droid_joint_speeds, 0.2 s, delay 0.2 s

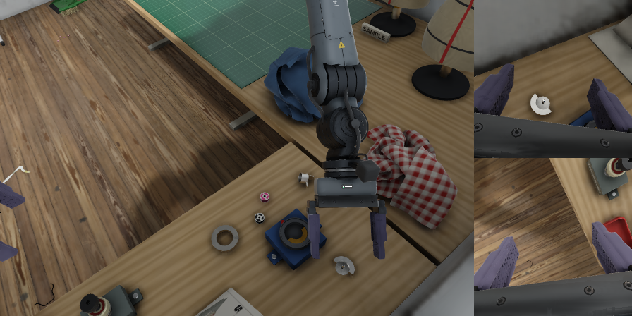R joints 80 13 -101 71 -63 2 -141, 535 -8 956, -1 23 -97, 95 31 7, 94. L joints 21 62 -60 66 8 4 -105, 570 549 864, 84 -4 -54, -5 -100 0, 94. Torso joints 537. Base. Camera 772 414 1408, -60 -7 -79, 1 100 -10

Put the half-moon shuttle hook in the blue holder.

[0.00, 0.00, 0.00, 0.00, 0.00, 0.00, 0.00, 0.00, 0.02, -0.10, -0.01, -0.17, 0.01, 0.08, -0.03, 0.43, 0.000, 0.000, 0.000, 0.00]
